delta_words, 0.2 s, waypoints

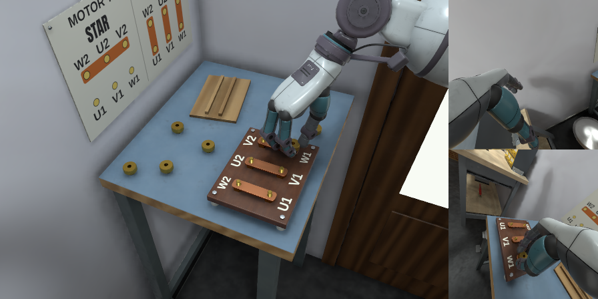R 113 512 516, 0 100 0, -91 0 -42, 14, tips 24 40 153, 35 73 154, 9 77 154. L -297 240 91, 0 100 0, 90 0 -43, 119, tips 21 13 152, 30 -130 154, 6 -130 154. Base. Camera 570, -3 71 70, 100 4 0

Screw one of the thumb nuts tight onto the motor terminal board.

R left 1 up 1 cw 17 tipleft 1 close 13t501533486i496485495m499484493 L down 1 tipaway 0 B500500500
